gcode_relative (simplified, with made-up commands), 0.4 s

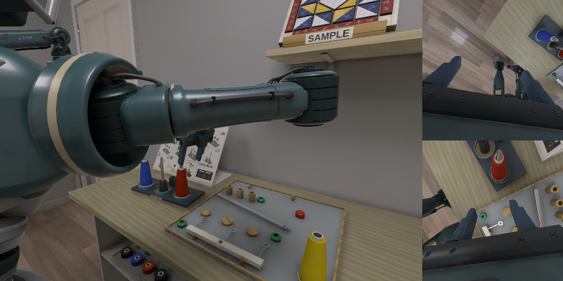R 399 -230 1009, 24 30 -92, 79 -61 1, 61. L 494 308 1231, 0 0 -100, 0 -100 0, 110. Base. Camera -224 -430 1217, 96 20 -22, 20 -98 -1

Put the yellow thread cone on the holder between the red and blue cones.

T1 G91 G1 X-49.3 Y-81.9 Z-12.7 A-0.4 B-0.1 C0.5 S60.8
